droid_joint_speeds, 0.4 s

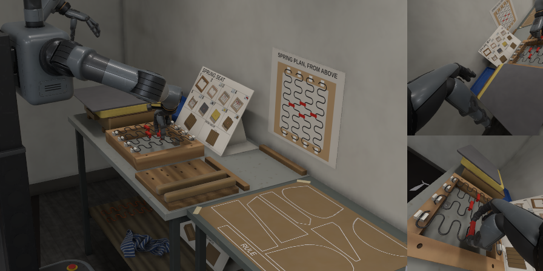R joints 50 68 -74 117 82 -36 -21, 483 -111 85, -1 0 -100, 26 97 0, 19, tips 17 22 124, 26 70 125, 6 45 63, -14 42 56. L joints -5 54 48 117 88 -95 -22, 432 489 373, 16 -7 -98, -86 49 -17, 96, tips 17 13 122, 29 -106 123, 6 -107 125, -18 -107 121. Torso joints 740. Base. Camera -582 -1996 960, 52 77 -38, 83 -56 1

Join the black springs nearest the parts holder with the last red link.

[0.07, -0.24, 0.00, -0.17, -0.03, -0.06, 0.03, 0.96, 0.000, 0.000, 0.000, 0.000, 0.000, 0.000, 0.000, 0.000, 0.000, 0.000, 0.000, 0.000, 0.00, 0.00, 0.00, 0.00, 0.00, 0.00, 0.00, 0.00, 0.000, 0.000, 0.000, 0.000, 0.000, 0.000, 0.000, 0.000, 0.000, 0.000, 0.000, 0.000, 0.000, 0.000, 0.000, 0.000]
